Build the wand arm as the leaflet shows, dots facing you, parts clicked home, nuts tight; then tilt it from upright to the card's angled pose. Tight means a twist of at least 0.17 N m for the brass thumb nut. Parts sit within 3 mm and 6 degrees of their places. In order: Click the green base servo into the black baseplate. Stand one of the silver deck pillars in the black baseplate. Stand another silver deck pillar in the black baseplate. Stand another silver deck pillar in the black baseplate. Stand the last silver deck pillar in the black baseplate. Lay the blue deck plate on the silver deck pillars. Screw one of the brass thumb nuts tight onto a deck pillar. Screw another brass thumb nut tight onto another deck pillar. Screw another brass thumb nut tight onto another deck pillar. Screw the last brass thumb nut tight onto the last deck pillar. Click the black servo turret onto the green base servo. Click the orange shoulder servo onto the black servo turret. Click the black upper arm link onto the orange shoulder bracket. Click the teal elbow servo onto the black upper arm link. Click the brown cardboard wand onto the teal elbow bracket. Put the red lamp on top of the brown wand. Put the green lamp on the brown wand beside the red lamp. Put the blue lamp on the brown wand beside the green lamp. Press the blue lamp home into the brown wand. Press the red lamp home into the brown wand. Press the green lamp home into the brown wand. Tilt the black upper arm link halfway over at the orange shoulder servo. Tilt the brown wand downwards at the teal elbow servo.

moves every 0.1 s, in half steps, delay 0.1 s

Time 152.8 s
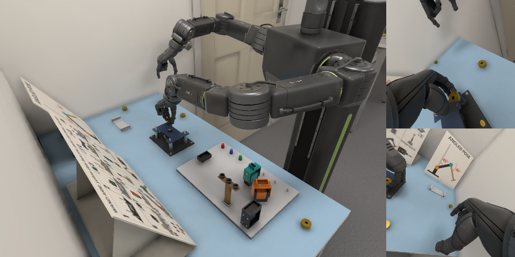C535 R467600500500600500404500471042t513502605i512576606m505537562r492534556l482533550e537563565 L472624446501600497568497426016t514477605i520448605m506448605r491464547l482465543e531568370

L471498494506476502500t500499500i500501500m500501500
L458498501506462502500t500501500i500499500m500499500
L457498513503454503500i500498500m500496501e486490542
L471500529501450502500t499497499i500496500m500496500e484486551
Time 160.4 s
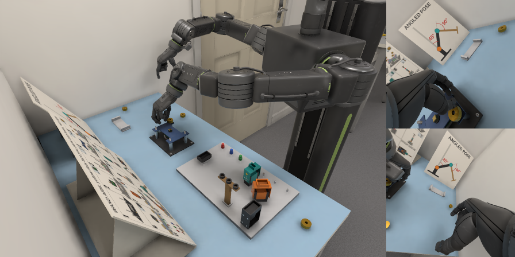C535 R467600500500600500404500471042t513502605i512576606m505537562r492534556l482533550e537563565 L467625446500600500591500540010t512465601i520443605m505443605r491466555l482466549e527567391

L536500475t503515504
L519502462t497519504
L499502458t494520504
L480502461t489516503
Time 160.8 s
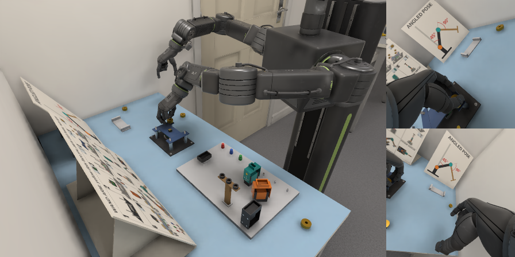C535 R468600500500600500404500471042t513502605i512576606m505537562r492534556l482533550e537563565 L471625444500600501592500540022t527478604i520443605m505443605r491466555l482466549e527564387

L465500478t488505501e500520500
L458500501t489495500e495528524
L467502522t489486499
L488500536t494478499
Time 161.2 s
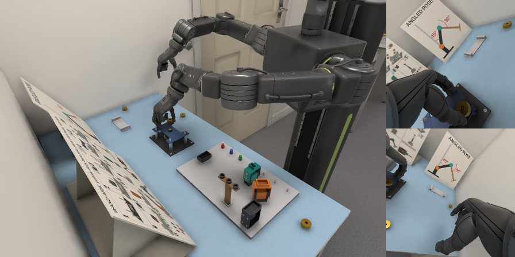C535 R468600499500600500404500471042t513502605i512576606m505537562r492534556l482533550e537563565 L467625441501600500591499540045t509501604i520443605m505443605r491466555l482466549e527566386

L509500536t503473500
L527500530t511470500e499488518
L534498514t518471499e499482502
L535498495t520472498e502476484
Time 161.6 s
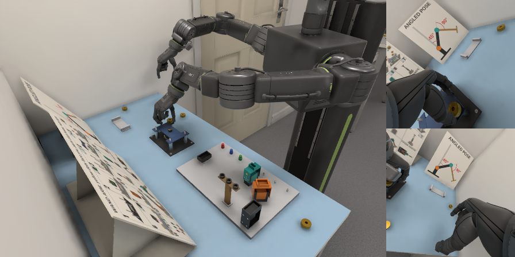C535 R468600499500600500404500471042t513502605i512576606m505537562r492534556l482533550e537562565 L468625446501600500592499540034t497489603i520443605m505443605r491466555l482466549e527567390

L525500476t519474496e504482472
L509500461t514478494
L490500460t509480494
L471498463e500518484
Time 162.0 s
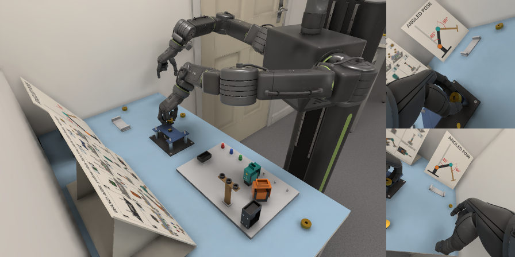C535 R468600500500600500404500471042t513502605i512576606m505537562r492534556l482533550e537562565 L472625444500600500592499540024t518480605i520443605m505443605r491466555l482466549e527564387

L458500478t500478494e498528501
L449500496t499474493e496528522
L459502520t506472492e496518538
L489500540t502496499l501501501e496506545
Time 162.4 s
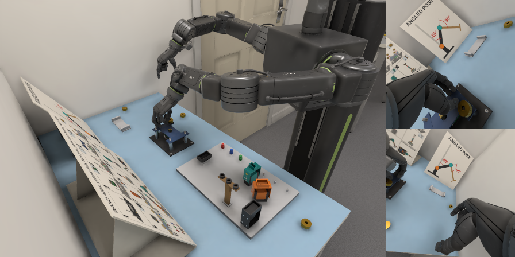C535 R467600499500600500404500471042t513502605i512576606m505537562r492534556l482533550e537562565 L466625441501600500591499540008t516465601i520443605m505444605r491466555l482466549e527567385

L518498540t497513504e498498531
L536496527t495517506e498490516
L542498507t496513504e501480496
L540500490t497510502e503476480
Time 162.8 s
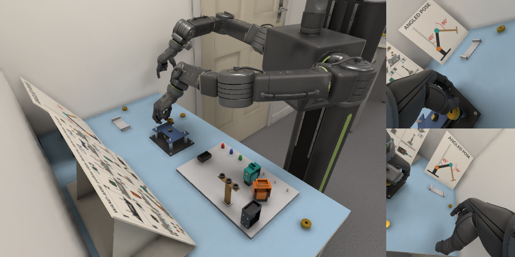C535 R467600500500600500404500471042t513502605i512576606m505537562r492534556l482533550e537562565 L467625447500600500591500541013t517469603i520443605m505443605r491467556l482467550e526567391

L532500474t494512502
L517500461t492512502
L503500459t489507500
L498500470t492501499
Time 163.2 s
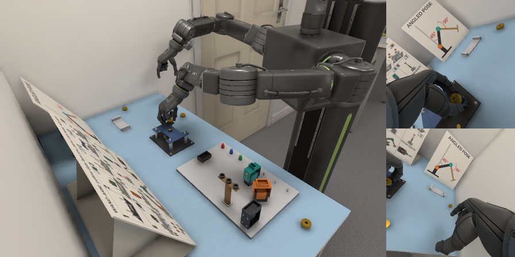C535 R468600500500600500404500471042t513502605i512576606m505537562r492534556l482533550e537563565 L472625444500600500591500541028t514484605i520443605m505443605r491467556l482467550e527564387

Lt497498499
L501498496t502496500
Lt504496500
hold
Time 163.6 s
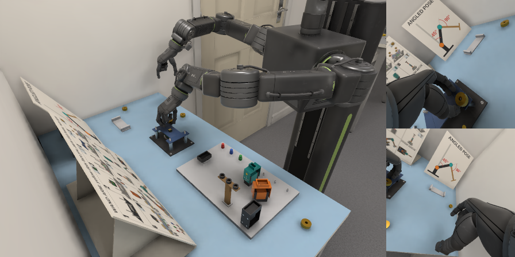C535 R467600500500600500404500471042t513502605i512576606m505537562r492534556l482533550e537563565 L471625441500600500591500541026t510481604i520443605m505443605r491467556l482467550e527564385

L499498498t502498500
L487498494
L473498492t501497500e498514508
L462498502t502496500e495528517
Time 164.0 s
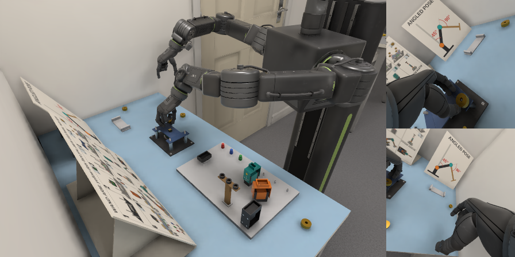C535 R468600500500600500404500471042t513502605i512576606m505537562r492534556l482533550e537563565 L470625441501600500591499541026t511482605i520443605m505443605r491467556l482467550e527564385

L462500518
L480500534t505494499
L505500543t507497500
Re499500498 L527500537e497496524
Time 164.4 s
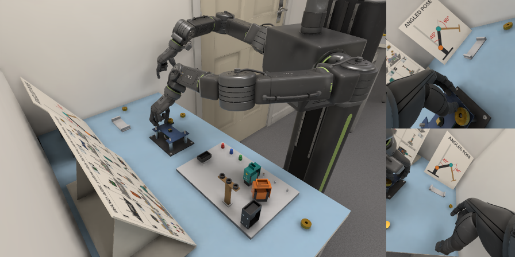C535 R467600500500600500404500471042t513502605i512576606m505537562r492534556l482533550e537562565 L465625443501600500591499541018t511474604i520443605m505443605r491467556l482467550e527567388

L539500523t504504501e500486508
L543500502t501507501e500482492
Re498506499 L540500482t498509502e501480475
L524500467t496510502
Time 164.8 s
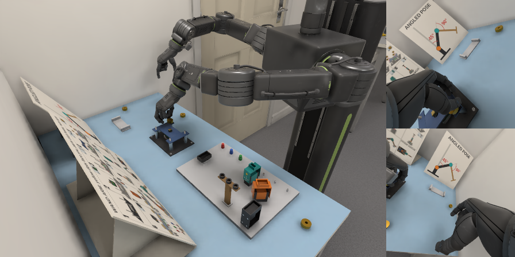C535 R467600500500600500404500471042t513502605i512576606m505537562r492534556l482533550e538562565 L470625447500600500591500541017t519473603i520443605m505443605r491467556l482467550e527566390

L506500458t493508501
L484500460t492503500
L469498471t491498499e500516492
L460498493t494493499e496528513
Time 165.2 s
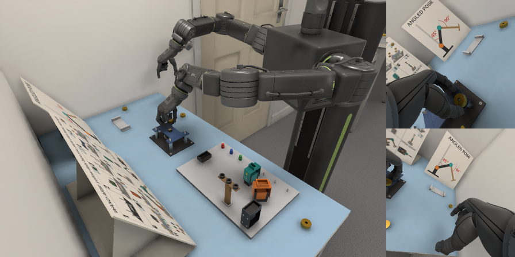C535 R468600500500600500404500471042t513502605i512576606m505537562r492534556l482533550e537563565 L470625441500600500591500541032t513487605i520443605m505443605r491467556l482467550e527564385

L460498516t498491499
L480500534t502492499
L505500543t505494500
Re500500500 L527500537t508498500e497496524
